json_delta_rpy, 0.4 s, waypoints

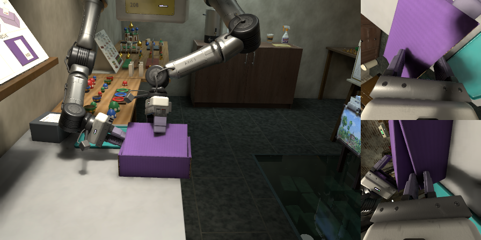R 537 1 893, -10 91 -41, 5 -40 -91, 16. L 520 112 930, 45 6 -89, -78 -47 -42, 67. Base. Camera 1405 284 1340, -92 -10 -38, -12 99 4

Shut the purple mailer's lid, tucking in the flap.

{"right": {"position": {"x": 0.7, "y": -6.0, "z": 2.0}, "rotation": {"roll": -0.9, "pitch": 0.0, "yaw": -0.1}, "grip": 0.32}, "left": {"position": {"x": -6.2, "y": 1.3, "z": -12.0}, "rotation": {"roll": -1.5, "pitch": 11.1, "yaw": -0.2}, "grip": 0.82}}
